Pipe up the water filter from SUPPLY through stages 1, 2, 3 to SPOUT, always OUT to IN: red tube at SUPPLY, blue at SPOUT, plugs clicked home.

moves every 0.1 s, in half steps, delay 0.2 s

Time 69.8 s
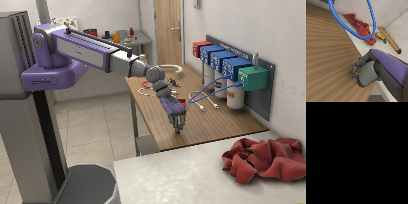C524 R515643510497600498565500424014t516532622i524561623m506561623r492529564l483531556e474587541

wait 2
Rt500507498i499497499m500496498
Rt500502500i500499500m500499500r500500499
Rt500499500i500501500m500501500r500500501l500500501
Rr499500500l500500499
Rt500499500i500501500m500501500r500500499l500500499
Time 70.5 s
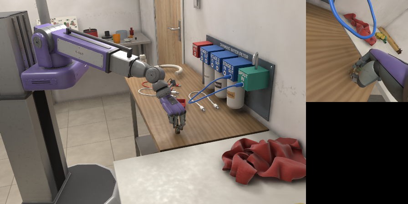C524 R515644510497600498565500424016t516531622i524562623m506562623r492529565l483531557e474587541

Ri500501500m500501500r500500499l501500500
Rt500497500i500503500m500503500l500500501
Rt500494500i500507500m500508500r500500503l500499504
Rt499491500i500510500m500511500r500499506l500499507
Ri500509500m500509500r499501509l500499508
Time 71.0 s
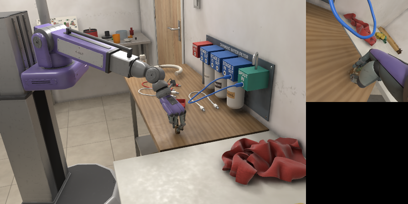C524 R515644510497600498565500424019t516529622i524564623m506563623r492529564l483531556e474588541

Rl500501508
hold
Rr500501503l500501504
Rr500501503
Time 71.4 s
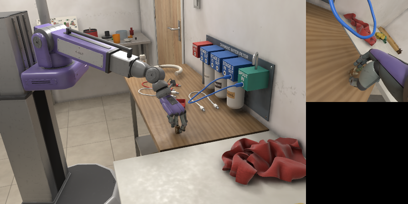C524 R515644510497600498565500424038t515521622i524574623m507574623r492529573l482530565e474588541

Rr500501503l500501502
R494498495l500501502
R489496489l500501502
R481492484l500501502
R472486478
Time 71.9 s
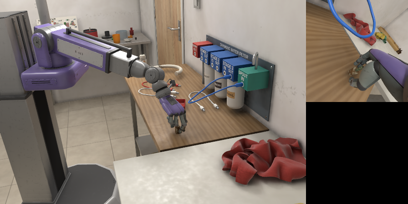C524 R514644509497600498565500424039t515520622i524575623m507575623r491531578l482532569e473587540

R464476475
R460468475
R463466489
R470468498
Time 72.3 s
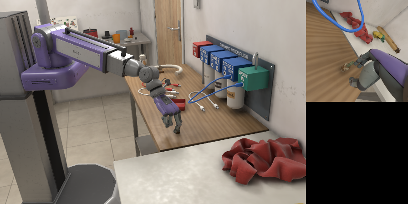C524 R507639504498600498565500424039t515520622i524575623m507575623r491531578l482532570e466584536

R482480503
hold
R498498500
hold
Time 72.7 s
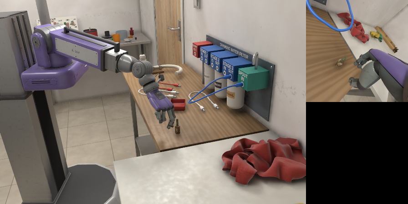C524 R503635504497600498565500424039t515520622i524575623m507575623r491531578l482532570e462580537

R500496500t500502500i500498500m500498500
R500484498498510496500t500505500i500495500m500495500
R500470500497522492500t500506499i499497500m500497499r500500499l501500500
R504462520497534484500t500501500m500499500
R508462546494542478500t500501500i500498500m500498500
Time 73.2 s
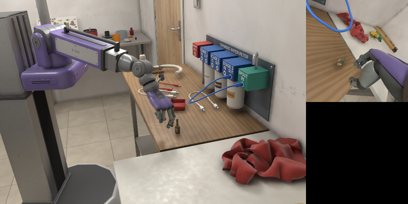C524 R503633504499600497562498421033t515523622i524572623m507572623r491531578l482532570e462578538

R514468569496548472500t500509498i500494499m500494499r500499498l500500499
R519476585498550472500t500501500i500499500m500499500r499500500l500500501
R522484595504548476500r499500500
R524490602508546479500
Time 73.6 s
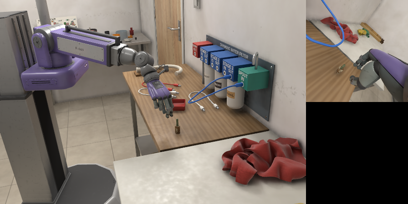C524 R506625514514599492533488406023t515529621i524568623m507568622r491531577l482532569e464576556

R525494608511544485500
R523498613513544489500r501500500
R521502613517542493500
R521506615518540495500
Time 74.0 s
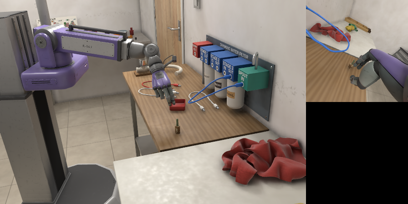C524 R511623536525596490498490400028t515526622i523570623m507570623r491531578l482532570e473575576

R520510619518540499500
R516514621516538503500
R512516621517536509500
R508518620515536513500
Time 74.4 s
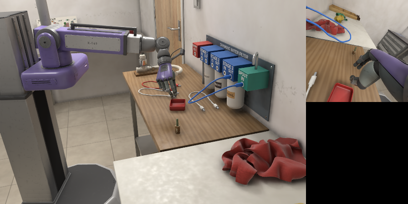C524 R515624558527596492472500404028t515526622i523570623m507570623r492531579l482532570e482574590

R502524620512530519500
R494528619510524521500
R483532608508514519500
R473532588505504516500
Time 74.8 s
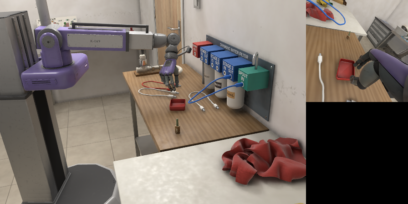C524 R517629587515599494447503416028t515526622i523570623m507570623r492531579l482532570e497577614

R473526560503500512500
R479518534
R489510515
hold
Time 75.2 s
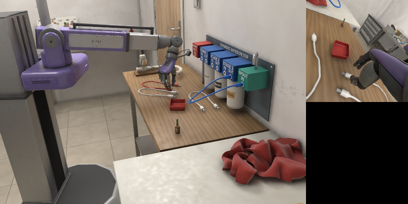C524 R512635603507600495443500418028t515526622i523570623m507570623r492531579l482532570e498581624

hold
hold
hold
R498498498
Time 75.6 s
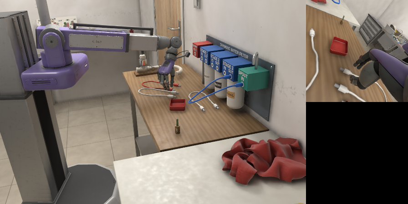C524 R511636605506600496443500418028t515526622i523570623m507570623r492531579l482532570e497582625

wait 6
R498498496
hold
hold
hold
R501512490502498500500
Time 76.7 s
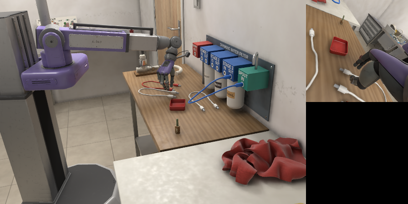C524 R511636605505600496443500418028t515526622i523570623m507570623r492531579l482532570e497582625

R501524484502496502500
R501534484500496502500
R499540490500498500500
R500538494
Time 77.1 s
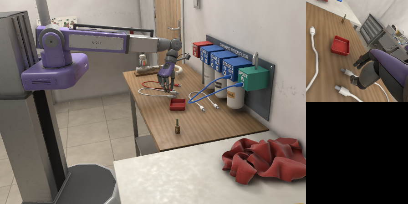C524 R511641602505600497445500417028t515526622i523570623m507570623r492531579l482532570e497586623

R500526498
R500516498
R498508498
R498502498
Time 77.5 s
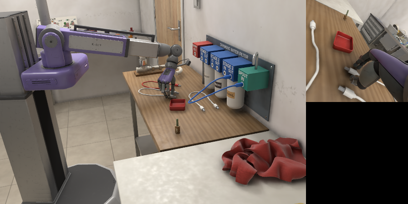C524 R511647602505600497445500417028t515526622i523570623m507570623r492531579l482532570e497591623

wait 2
Rt500503500i500496500m500497500
Rt500505500i500495500m500496500
Ri500494500m500496500
Rt500504500i500494499m500496500
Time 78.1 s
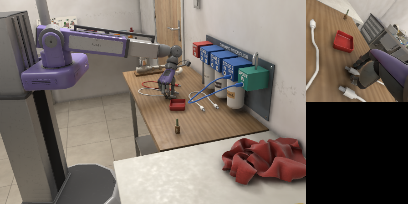C524 R511647602505600497445500417024t515528622i523567623m507568623r492531579l482532570e497592623

Rt500504500i500494499m500496500
Rt500504500m500495500
Rt500504500m500495500
Rt500499500i500503501m500495500
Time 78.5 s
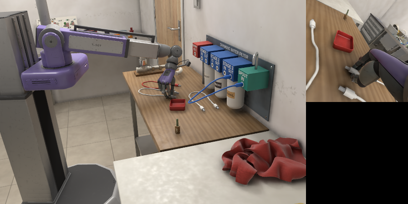C524 R511647602505600497445500417014t515533622i524560622m507564623r492531579l482532570e497592623

Rm500495500
Rt500502499i500501500m499499500
R500502500t501512496i499496499m499497498r500499497l501500499
Rt502519493i499492498m499494497r500499496l501499496
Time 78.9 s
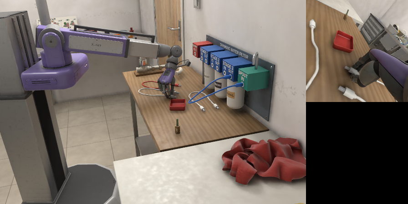C524 R511647602505600497445500417014t515532622i524563623m507560623r492531579l482532570e497591623

Rt502521492i499491498m499490496r500499496l502499496
Rt501518493i499490498m499490496r500499496l502499496
Rt502518492r500499496l502499496
Rt502519492m500489496r500499496l501499496
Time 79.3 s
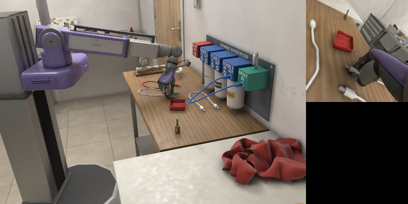C524 R511647602505600497445500417009t516537621i524561623m506560622r492530575l483531566e497592623

Rt502520492r500499496l501499496
Rr500499496
Ri498490497r500499496l500500498
R502492498t502521491m499489495r500499496
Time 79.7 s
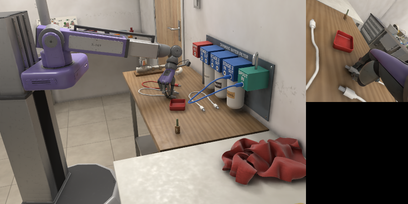C524 R511647602505600497445500417009t516536621i524561623m506560623r492529571l484530561e497592623

R506476498
R512454495r500500496l500501499
R517432493
R521410490502498498500
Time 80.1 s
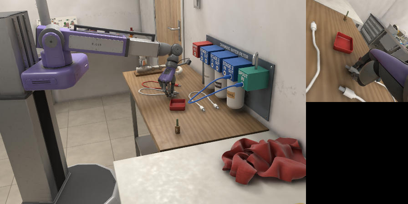C524 R512644602505600497445500417009t516537621i523561623m506560623r492528568l483530559e498590623

R525396488504496494500r500500497l500501499
R525390484503494488500
R524388480505492484500
R522390478506492477500
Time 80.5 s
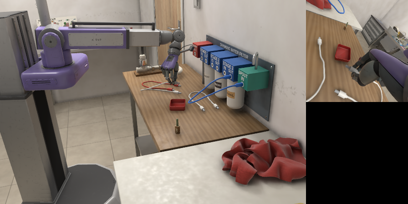C524 R518622600509600499447504415009t516537621i523561623m506560623r492528564l483531557e500569620

R522392474508494473500
R522396470508492469500
R524402468507486465500
R521410464503478464500
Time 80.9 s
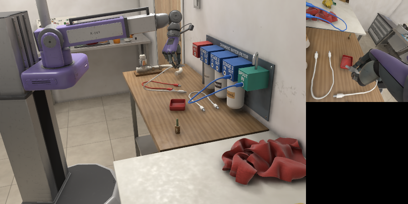C524 R524599595527596505454518413009t516537621i523561623m506560623r492528564l483531557e495549614

R521418460497470466500
R521428458490464471500
R521438456482458477500
R522448452477454484500
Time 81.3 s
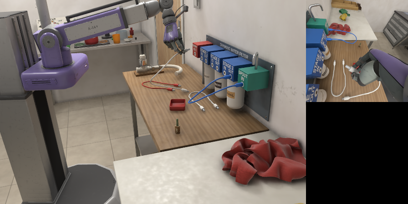C524 R529583588545588512474525407009t516537621i523561623m506560623r492528564l483531557e487539607

R524460444473454490500
R527480438476462504500
R531504431482480524500
R533530431485494539500
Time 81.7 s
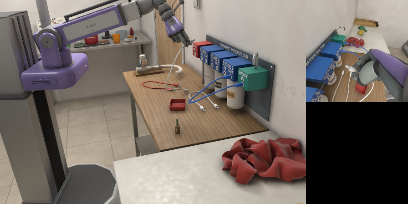C524 R535573576547587513510509401009t516537621i523561623m506560623r492528564l483531557e481534596

R529552441488500545500
R522570454487500543500
R521584458489500541500
R517588465490500531500
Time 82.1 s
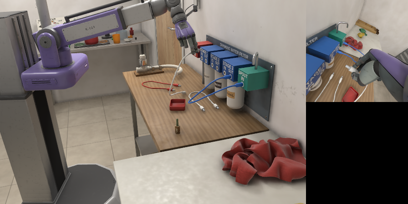C524 R540582564521597506511504401009t516537621i523561623m506560623r492528564l483531557e495536590

R514582473493500519500
R506566479497500510500
R503546488
R501526492
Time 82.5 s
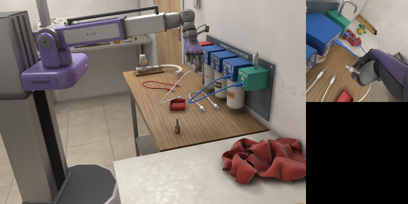C524 R543601557501600500511500401009t516537621i523561623m506560623r492528564l483531557e510553585

R500512496500500500500
hold
hold
hold
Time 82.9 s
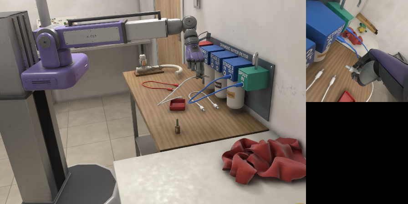C524 R543606556500600500511500401009t516537621i523561623m506560623r492528564l483531557e511556585

hold
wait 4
R521492490500498500500
R543488483500496498500
R561486483500496498500
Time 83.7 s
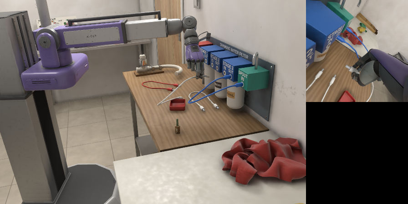C524 R543605556500600500511500401009t516537621i523561623m506560623r492528564l483531557e512556584

R563488491500494496500
R554490498
R538494501
R520496502
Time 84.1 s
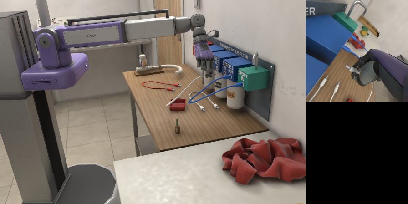C524 R555603553501600500514500401009t516537621i523561623m506560623r492528564l483531557e521554582

hold
hold
hold
hold
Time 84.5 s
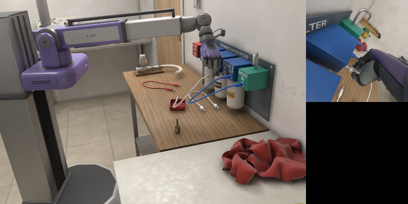C524 R560603554502600500515500401009t516537621i523561623m506560623r492528564l483531557e526554582

hold
R502498500500498498500
R506498502
R508498503
R508498503
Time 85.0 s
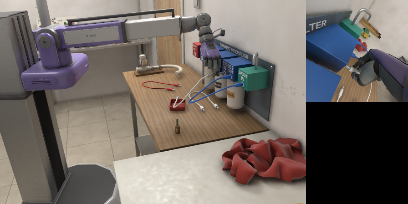C524 R561603554503600500516500401009t516537621i523561623m506560623r492528564l483531557e526554582

R506498502
R504498500
R502496500
R504496500
